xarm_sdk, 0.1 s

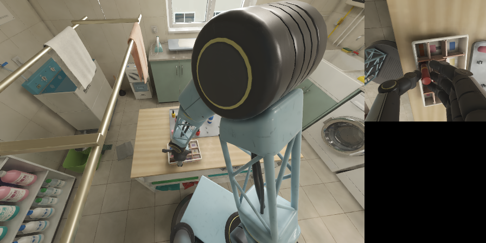R 253 405 78, 8 5 -100, 87 48 10, 17, tips 0 -21 176, 30 18 178, 0 20 179, -30 17 178. Base. Head 31 53. Camera 4 241 875, 51 31 -80, 51 -86 0
arm.set_servo_cartesian([253.4, 405.1, 78.4, 174.4, -0.4, 119.1])
arm.set_gripper_position(96)
arm.move_thumb(0.0, -20.6, 175.9)
arm.move_index(30.3, 17.6, 177.5)
arm.move_middle(0.0, 19.9, 178.7)
arm.move_ring(-30.3, 17.0, 177.6)
base.move(0.0, 0.0, 0.0)
head.move(30.9, 53.3)

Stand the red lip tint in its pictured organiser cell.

arm.set_servo_cartesian([253.3, 405.1, 77.6, 174.4, -0.4, 119.1])
arm.set_gripper_position(104)
arm.move_thumb(0.0, -21.5, 175.8)
arm.move_index(30.3, 17.5, 177.6)
arm.move_middle(0.0, 20.8, 178.6)
arm.move_ring(-30.3, 16.9, 177.7)
base.move(0.1, 0.0, 0.0)
head.move(30.8, 53.3)
